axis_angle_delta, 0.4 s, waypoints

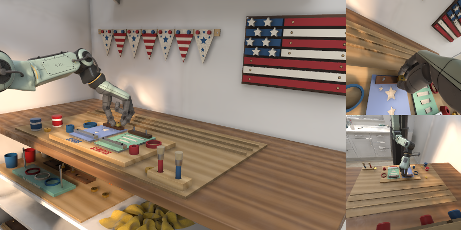R 528 274 67, 3 1 -100, 99 -10 3, 16, tips 19 38 149, 31 73 151, 8 73 150, -13 52 67. Base. Camera 192 -825 380, 45 86 -24, 89 -45 2

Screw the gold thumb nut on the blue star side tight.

position: 0.0 0.2 0.1; rotation: -0.02 0.01 -1.00 32.8; gripper: 0.1; thumb: 0.4 1.5 -0.4; index: -0.2 -1.1 -0.3; middle: 0.0 -0.6 -0.3; ring: 0.0 0.0 0.0
base: 0.0 0.0 0.0
